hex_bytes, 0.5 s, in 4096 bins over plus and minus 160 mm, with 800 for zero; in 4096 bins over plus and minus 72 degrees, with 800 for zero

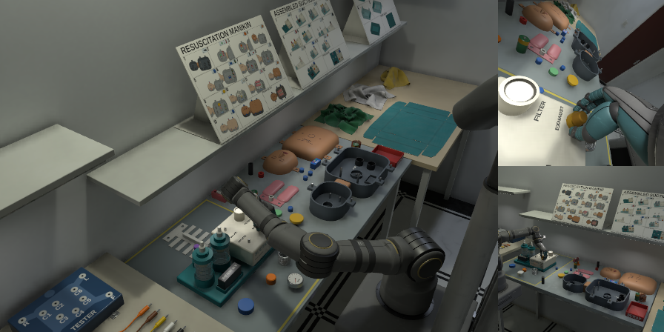R 39 918 1058, -1 100 1, 86 0 51, 22, tips 8 21 104, 21 56 105, 5 56 106. Base. Camera 1018, 0 55 84, 100 0 0

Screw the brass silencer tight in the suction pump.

80080080080080080080D81D77B8037FB87180080086B7FF800800800
